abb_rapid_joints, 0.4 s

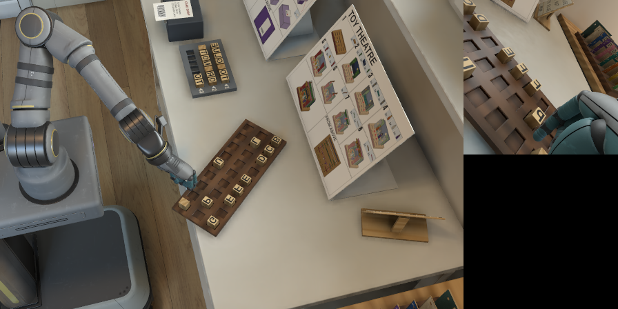R joints -78 53 -101 143 77 34 -30, 385 -113 57, 0 1 -100, 72 -69 0, 15, tips 13 20 104, 13 59 105, 5 36 62. Torso joints 404. Base. Camera 290 -796 1255, 16 52 -84, 97 -26 3
MoveAbsJ [-78.4,53.3,-101.2,142.5,77.4,33.8,-30.1], vmax, fine, tool0;
g_MoveTo 14.8;
Set_thumb [12.7,20.2,104.3];
Set_index [12.8,59.0,105.4];
Set_middle [5.1,36.3,62.4];
Set_torso [403.9];
Set_base [0.0,0.0,0.0];

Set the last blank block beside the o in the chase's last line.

MoveAbsJ [-72.1,51.0,-98.7,143.0,80.0,30.4,-33.3], vmax, fine, tool0;
g_MoveTo 14.7;
Set_thumb [12.8,21.0,104.2];
Set_index [12.7,59.3,105.4];
Set_middle [4.9,36.6,62.0];
